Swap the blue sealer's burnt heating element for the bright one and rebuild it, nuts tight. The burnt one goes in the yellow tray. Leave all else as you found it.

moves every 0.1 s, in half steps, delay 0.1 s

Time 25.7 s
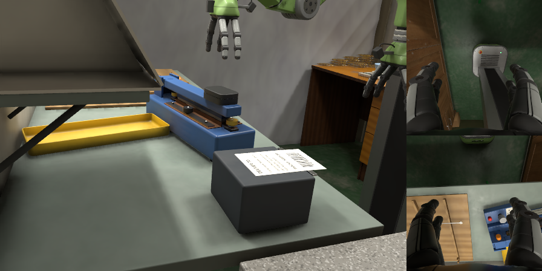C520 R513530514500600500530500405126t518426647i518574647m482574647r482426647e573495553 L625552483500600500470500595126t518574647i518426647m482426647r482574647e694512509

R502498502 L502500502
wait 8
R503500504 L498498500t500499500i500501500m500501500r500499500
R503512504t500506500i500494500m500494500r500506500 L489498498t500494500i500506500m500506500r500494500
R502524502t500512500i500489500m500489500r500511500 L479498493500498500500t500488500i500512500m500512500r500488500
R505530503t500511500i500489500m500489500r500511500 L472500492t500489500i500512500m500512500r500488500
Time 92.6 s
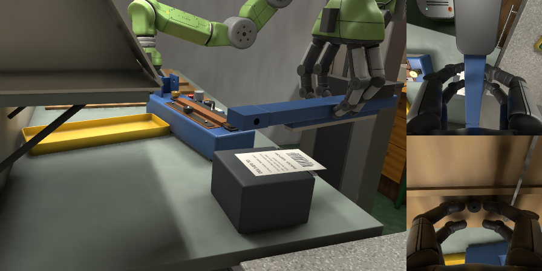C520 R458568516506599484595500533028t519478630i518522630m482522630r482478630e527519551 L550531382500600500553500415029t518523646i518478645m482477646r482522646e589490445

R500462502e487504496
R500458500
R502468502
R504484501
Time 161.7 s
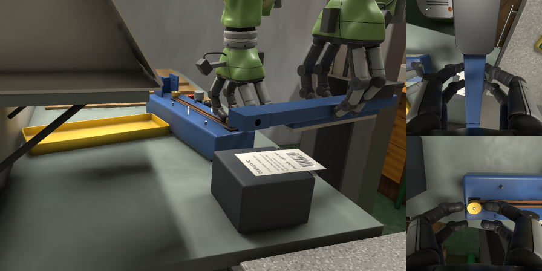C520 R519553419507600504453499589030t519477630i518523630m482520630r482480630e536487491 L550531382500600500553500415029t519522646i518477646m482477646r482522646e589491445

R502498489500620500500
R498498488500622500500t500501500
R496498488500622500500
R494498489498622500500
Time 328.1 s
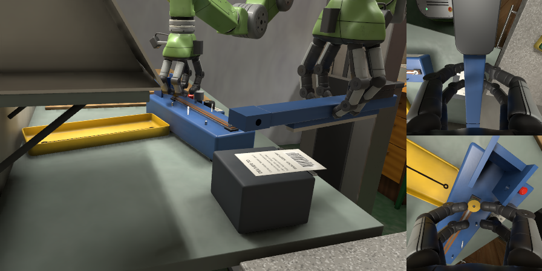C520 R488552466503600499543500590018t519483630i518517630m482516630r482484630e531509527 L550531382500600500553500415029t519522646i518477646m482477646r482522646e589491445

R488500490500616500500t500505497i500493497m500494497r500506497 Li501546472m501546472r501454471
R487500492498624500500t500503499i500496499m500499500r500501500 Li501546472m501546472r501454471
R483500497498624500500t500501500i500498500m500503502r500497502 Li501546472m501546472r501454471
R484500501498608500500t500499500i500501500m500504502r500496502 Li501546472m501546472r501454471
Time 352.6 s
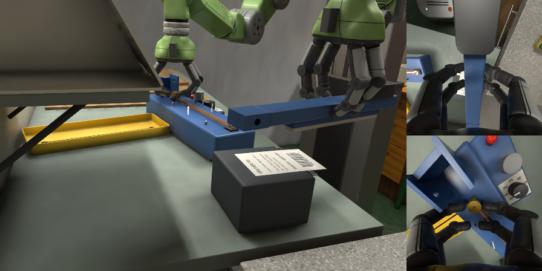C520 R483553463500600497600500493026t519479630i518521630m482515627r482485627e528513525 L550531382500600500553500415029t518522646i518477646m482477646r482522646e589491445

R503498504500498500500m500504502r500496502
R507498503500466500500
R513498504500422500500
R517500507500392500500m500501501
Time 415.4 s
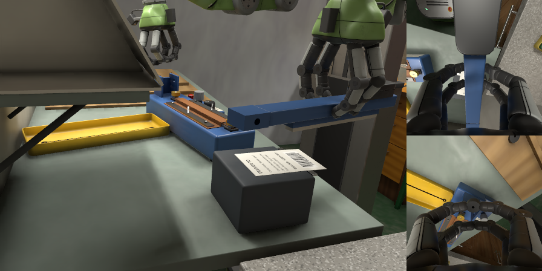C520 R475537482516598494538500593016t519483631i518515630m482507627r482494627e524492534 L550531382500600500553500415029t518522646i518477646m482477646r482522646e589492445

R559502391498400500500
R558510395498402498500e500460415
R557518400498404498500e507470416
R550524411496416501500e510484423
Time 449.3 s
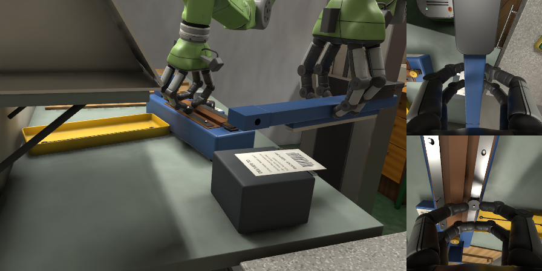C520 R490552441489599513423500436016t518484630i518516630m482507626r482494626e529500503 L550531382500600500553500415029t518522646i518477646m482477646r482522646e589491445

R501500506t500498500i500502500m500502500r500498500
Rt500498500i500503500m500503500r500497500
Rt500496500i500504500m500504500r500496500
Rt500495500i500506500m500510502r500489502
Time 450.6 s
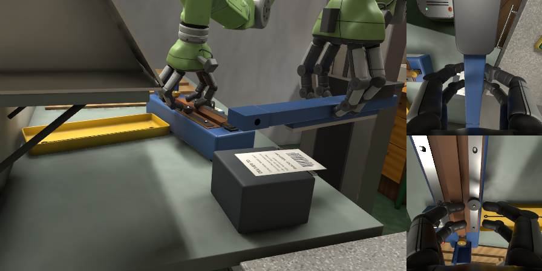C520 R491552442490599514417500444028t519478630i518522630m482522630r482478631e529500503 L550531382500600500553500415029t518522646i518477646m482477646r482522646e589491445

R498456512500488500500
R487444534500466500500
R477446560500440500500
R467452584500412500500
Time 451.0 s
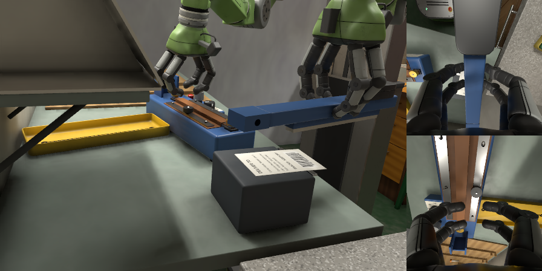C520 R489544446488599512427500431028t519478630i518522630m482522631r482478631e529500505 L550531382500600500553500415029t518522646i518477646m482477646r482522646e589491445

R460462602502394500500
R453476609504384501500
R451488607504384501500
R450498605502384500500
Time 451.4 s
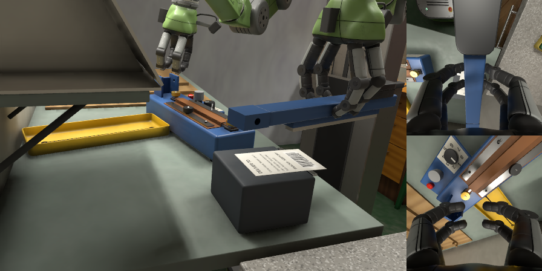C520 R480537465482598500494499400028t519478630i518522630m482522631r482478631e531505522 L550531382500600500553500415029t518522646i518477646m482477646r482522646e589491445

R450500605502384500500
R448500604502384502500
R450502603502384502500
R454516601502388500500
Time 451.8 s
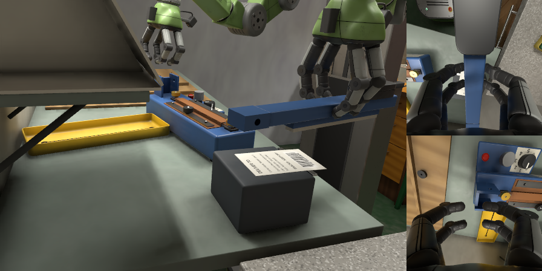C520 R468537489489598486577500436028t519478630i518522630m482522631r482478631e531507541 L550531382500600500553500415029t518522646i518477646m482477646r482522646e589491445

R459534598502396500500
R466560591500406502500
R473578581500416502500
R481582572500426502500
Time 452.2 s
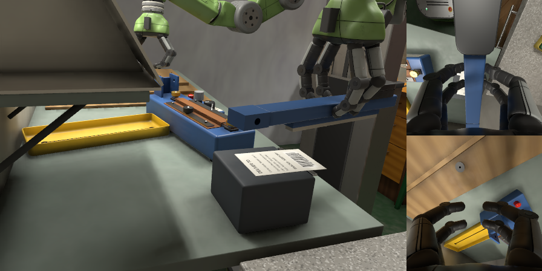C520 R462546505499598482600499493028t519478630i518522630m482522631r482478631e529507547 L550531382500600500553500415029t518522646i518477646m482477646r482522646e589491445

R485566559500440502500
R490546540500460502500
R494526525500476502500
hold
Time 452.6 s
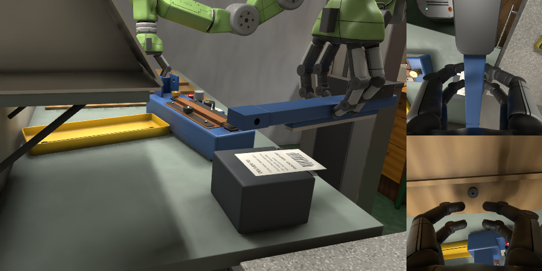C520 R459559515506598483595500531028t519478630i518522630m482522631r482478631e528509551 L550531382500600500553500415029t518522646i518477646m482477646r482522646e589491445

R501502506
R502498502502500500500
hold
R500498502
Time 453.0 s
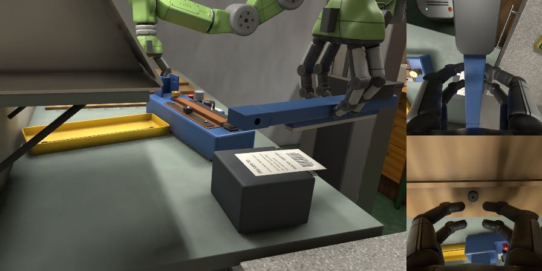C520 R459560516506598484594499533028t519478630i518522630m482522631r482478631e528509551 L550531382500600500553500415029t518522646i518477646m482477646r482522646e589491445

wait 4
R500500502
hold
hold
R502502502
R502520502498494502500
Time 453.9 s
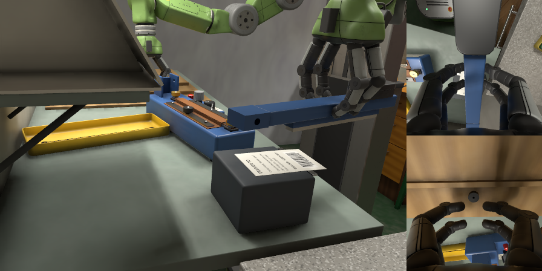C520 R459560516506599484594499533028t519478630i518522630m482522631r482478631e527509551 L550531382500600500553500415029t518522646i518477646m482477646r482522646e589491445

R504538499498490502500
R502540502498492500500
R502530502500496500500t500503500i500498500m500497500r500503500
R500518502t500505500i500495500m500495500r500505500
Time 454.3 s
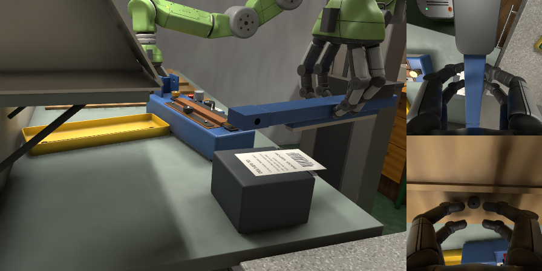C520 R459567516507598484592500538028t519478630i518522630m482522631r482478631e528511551 L550531382500600500553500415029t518522646i518477646m482477646r482522646e589491445

Rt500505500r500505500
Rt500504500i500495500m500495500r500505500
Rt499500500i500498500m500495500r500505500
Rt500498500i500499500m500498500r500502500
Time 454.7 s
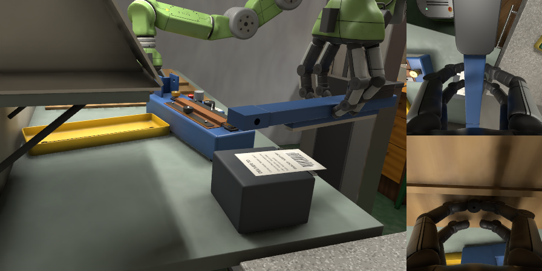C520 R459568516507599484592500538019t519483631i518518631m482516631r482484631e528512551 L550531382500600500553500415029t518522646i518477646m482477646r482522646e589491445

Rt500501498i500496498m500497498r500503498
R502494502t500504497i500492496m500494496r500506496
R502486502t500506497i500490495m500492495r500508495
R503474504
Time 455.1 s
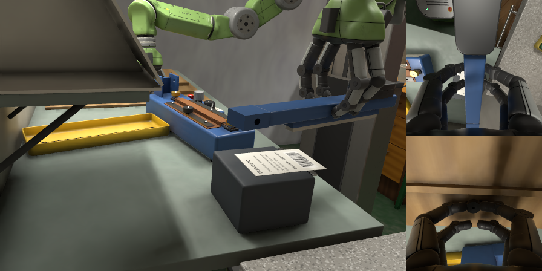C520 R459568516507598484592500538017t518482630i518516630m482511628r482489628e528511551 L550531382500600500553500415029t518522646i518477646m482477646r482522646e589491445

R501466504t500508497i500490495m500495498r500505498
R502470502i500489496r500504500
R502478502t500508497m500497500
R502488502
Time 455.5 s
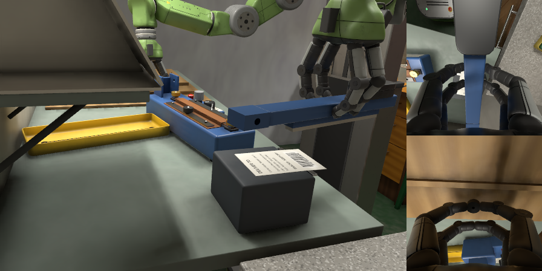C520 R459562516506599484592500538016t518483630i518515630m482507626r482494627e528510551 L550531382500600500553500415029t518522646i518477646m482477646r482522646e589491445

R500494502
hold
hold
hold
R509482492500490500500
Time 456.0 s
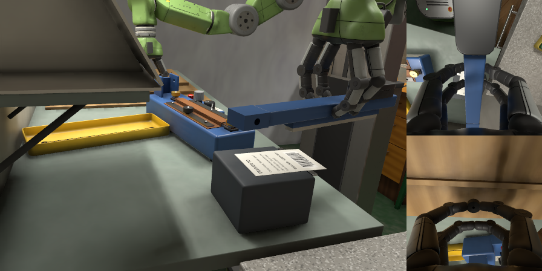C520 R459561516507599484592500538016t519483630i518515631m482507627r482494627e527509551 L550531382500600500553500415029t518522646i518477646m482477646r482522646e589491445

R519462481500480500500
R529438465500466500500
R539422453500456500500
R547414442500446498500
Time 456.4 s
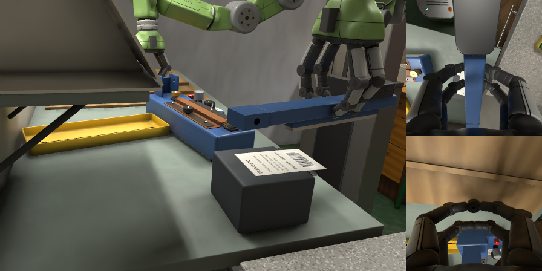C520 R462554512508599485586500550016t519483630i518515631m482507627r482494627e527506550 L550531382500600500553500415029t518522646i518477646m482477646r482522646e589491445

R554416432500438498500
R562442419500426498500
R570468409500416498500
R575488403500410498500
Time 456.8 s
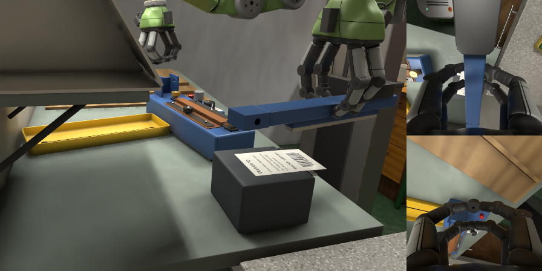C520 R473539498514599490557500582016t519483630i518515631m482507627r482494627e528495544 L550531382500600500553500415029t518522646i518477646m482477646r482522646e589491445

R577494400498410498500
R579498400498410500500
R579500400498408500500
R577510402498408500500
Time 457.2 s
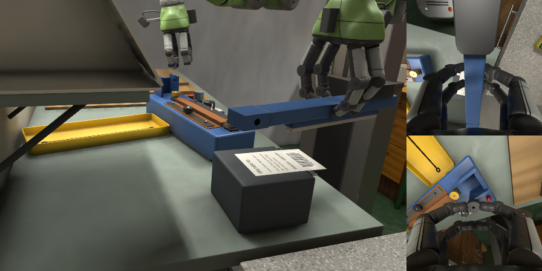C520 R488537477517598501495499600016t519483630i518515631m482507627r482494627e529488532 L550531382500600500553500415029t518522646i518477646m482477646r482522646e589491445

R576518407498412498500
R568522418498422498500
R556522432498436498500
R539518453496456501500
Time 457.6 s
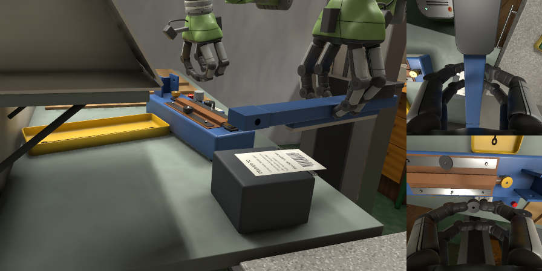C520 R503541458514598512437499578016t519483630i518515631m482507627r482494627e532484518 L550531382500600500553500415029t518522646i518477646m482477646r482522646e589491445

R522510474496474501500
R509504492
R502500500498496500500
R501500504498500500500
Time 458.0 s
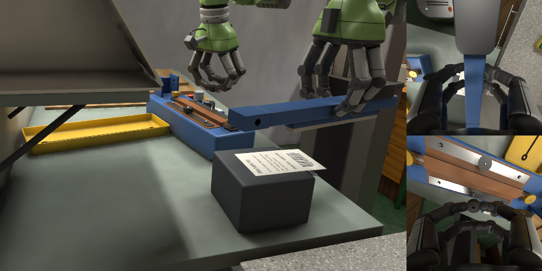C520 R509543450511598514421500562016t519483630i518515631m482507627r482494627e534483512 L550531382500600500553500415029t518522646i518477646m482477646r482522646e589491445

hold
hold
hold
hold
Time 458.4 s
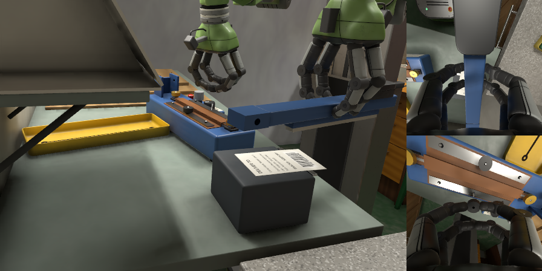C520 R509543450511598514421500561016t519483630i518515631m482507627r482494627e534484512 L550531382500600500553500415029t518522646i518477646m482477646r482522646e589491445

hold
hold
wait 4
R501514506
R501528506
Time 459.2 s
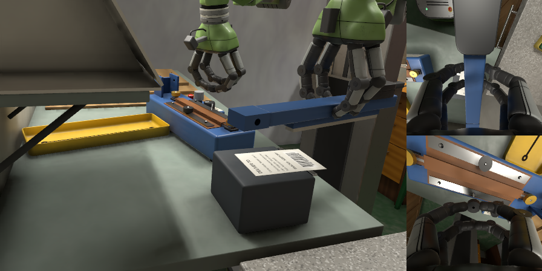C520 R509544450511598514421500562016t519483630i518515631m482507627r482494627e534484512 L550531382500600500553500415029t518522646i518477646m482477646r482522646e589491445

R501532506
R501524504
R503520504
R503518504i500488494r500503498
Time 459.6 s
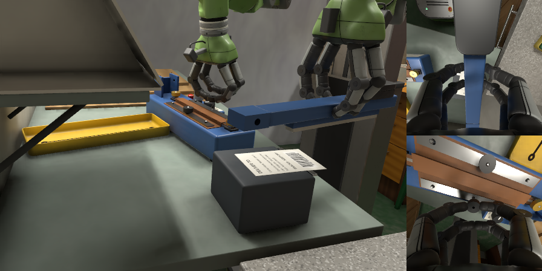C520 R509550450511598514421500562016t519483630i518515631m482507627r482494627e534487513 L550531382500600500553500415029t518522646i518477646m482477646r482522646e589491445

R500516502
R501514504
R501506504
hold
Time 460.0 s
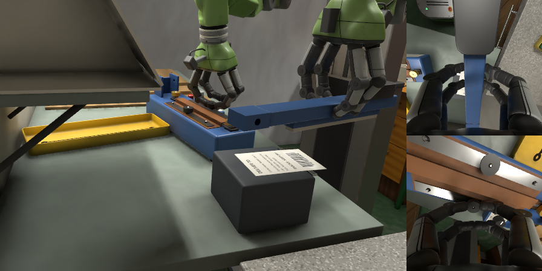C520 R509553450511598514421500562016t519483630i518515631m482507627r482494627e534489513 L550531382500600500553500415029t518522646i518477646m482477646r482522646e589491445

hold
R504500499500538500500
R507500495500578500500
R509500492500596500500
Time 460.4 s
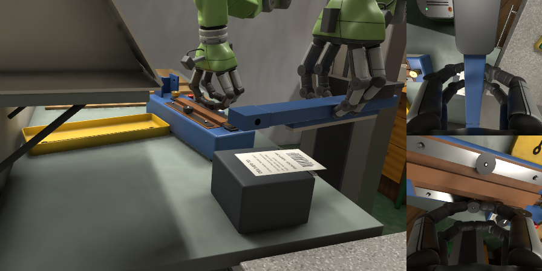C520 R510553450513598512433500574016t519483630i518515631m482507627r482494627e534490513 L550531382500600500553500415029t518522646i518477646m482477646r482522646e589491445

R507500493500592500500t500506498i500491496r500502499
R503500495500564500500t500502499i500497499m500499500r500501500
R502498500500534500500t500499500i500501500m500501500r500499500
R500496502500514500500t500499500
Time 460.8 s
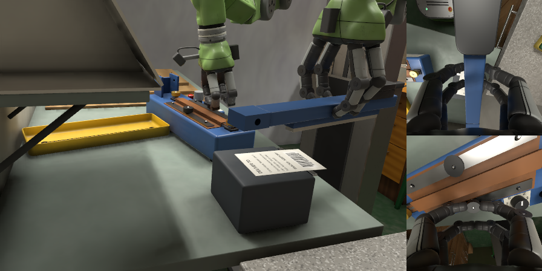C520 R511553447517599504481500598017t519483631i518516631m482507627r482494628e534495515 L550531382500600500553500415029t518522646i518477646m482477646r482522646e589491445

R498494502500506500500t500501500i500499500
R498494502500504500500i500499500
R500496502498506500500t500502499m500499500r500501500
R500496502498508500500
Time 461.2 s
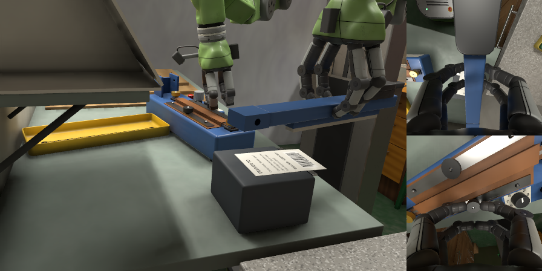C520 R511553447517599503487499599019t519482632i518517631m482508627r482493627e534496515 L550531382500600500553500415029t518522646i518477646m482477646r482522646e589491445

R500496502500514500500i500498499
R499496496500550500500
R499498492500590500500t500502498
R496498490498612500500t500502498i500497498
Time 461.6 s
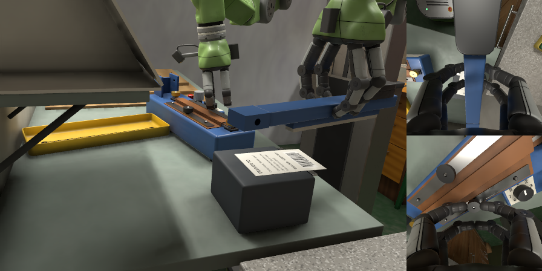C520 R510553446517599498512500599019t519482631i518517632m482508628r482493628e534497516 L550531382500600500553500415029t518522646i518477646m482477646r482522646e589491445

R496498490498616500500t500502499
R492498491498614500500
R490498491500614498500
R489498494500616500500
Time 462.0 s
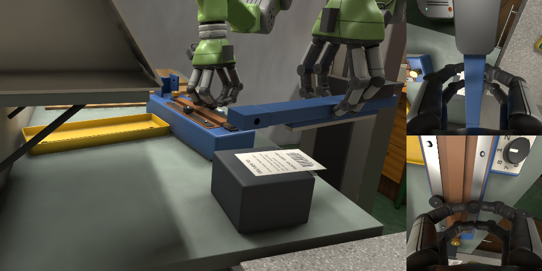C520 R509553443510598486581500559017t519483630i518516631m482508628r482493628e536505520 L550531382500600500553500415029t518522646i518477646m482477646r482522646e589491445

R485498496500616500500i500496499
R486498500500616500500
R485498505500616500500i500496498
R485498507500616502500i500495498
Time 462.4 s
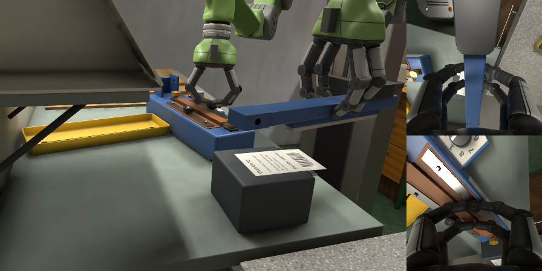C520 R506553443497599483598500480017t519483630i518517631m482508628r482493628e538509522 L550531382500600500553500415029t518522646i518477646m482477646r482522646e589491445

R485498508500616502500
R486498512500614502500
R488498516500616500500i500495498
R491498518500616500500
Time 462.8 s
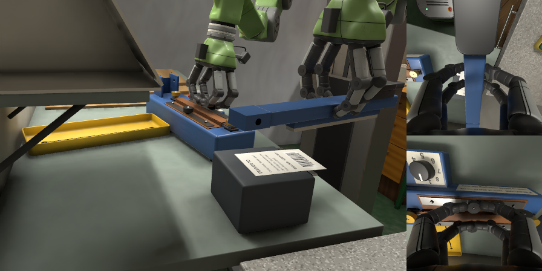C520 R503553444485598491552500414017t519483630i518516631m482508628r482493628e540510520 L551531382500600500553500415029t518522646i518477646m482477646r482522646e589491445

R493498519500616500500t500501500
R497498521500616500500i500495497
R499498520500616502500
R503498520502616500500i500494497
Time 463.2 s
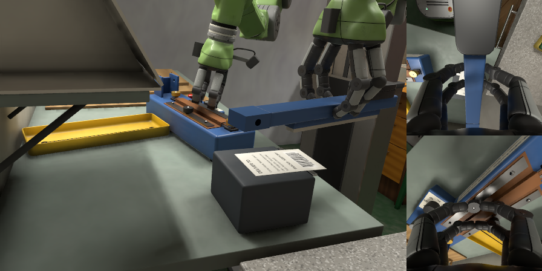C520 R502553447483599505471500404018t519483630i518516631m482508628r482493628e539509516 L550531382500600500553500415029t518522646i518477646m482477646r482522646e589491445

R507498519502614500500
R511498518500616500500t500501500
R511498516500610500500t500498501i500497498m500502500r500498500
R508498513500576500500t500492500i500503498m500511501r500488501
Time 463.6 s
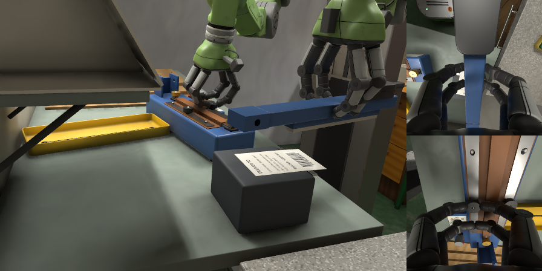C520 R504553450492598516410500456018t519483630i518516631m482508628r482493628e537507512 L550531382500600500553500415029t518522646i518477646m482477646r482522646e589491445

R504498510500530500500t500491500i500504498m500512502r500487502
R499498504500464500500t500494500i500506499m500511502r500489502
R492498499500410500500t500501500i500504501m500506502r500494502 Lt501467483i499546472m499546473r499454472
R489498494500382500500t500504500r500497501
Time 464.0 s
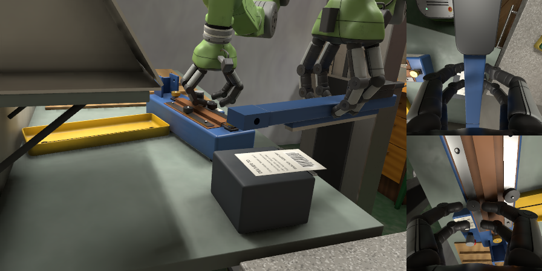C520 R504553451493598516409500459030t519474631i518520629m482519629r482481630e536507511 L550531382500600500553500415029t518522646i518477646m482477646r482522646e589491445

R488498490500376500500m500502501
R492498489500376500500i500500501
R496498488500376500500r500499500
R500498488500376500500
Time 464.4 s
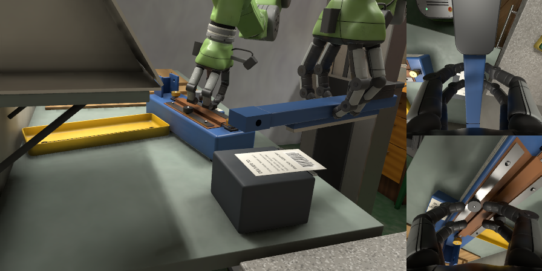C520 R502553448483598505474500403028t519478631i518522630m482521631r482479630e539509515 L550531382500600500553500415029t519522646i518477646m482477646r482522646e589491445

R502498488500378500500
R506498489500378500500
R508498489500376500500
R513500492500378500500
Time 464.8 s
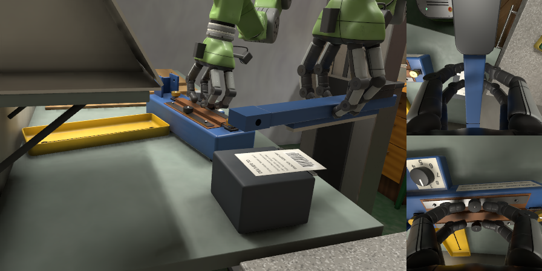C520 R503552444486598490559500419027t519478631i518522631m482522631r482478630e539511519 L550531382500600500553500415029t519522646i518477646m482477646r482522646e589491445

R515498493498378500500
R516500499498376500500
R516498501500376500500
R517498505500376500500
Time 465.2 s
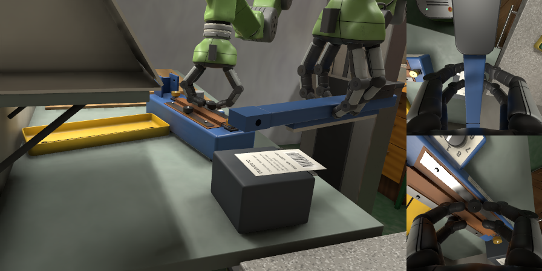C520 R506553442499598482600500495027t519478631i518522631m482522631r482478630e538510522 L550531382500600500553500415029t519522646i518477646m482477646r482522646e589491445

R516498510500378500500
R514498512500376500500
R512498514500376500500
R511496516500376500500
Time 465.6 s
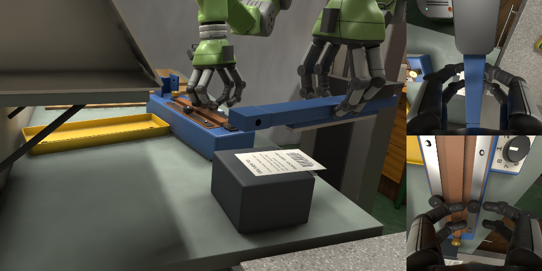C520 R509553444513599488568500574027t519478631i518522631m482522631r482478630e536506520 L550531382500600500553500415029t519522646i518477646m482477646r482522646e589491445

R507498519500376500500
R503498520500374500500
R499498520500376500500
R497498521500378500500
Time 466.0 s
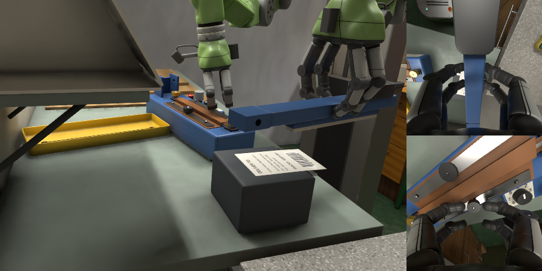C520 R510553447517598502485500599027t519478631i518522631m482522631r482478630e534499516 L550531382500600500553500415029t519522646i518477646m482477646r482522646e589491445

R493498519500376500500t500503500i500497500m500497500r500503500
R488498516500376500500t500505500i500495500m500495500r500505500
R488498512500384500500t500505500i500495500m500495500
R493498509500424500500t500499500i500495500m500495500r500505500
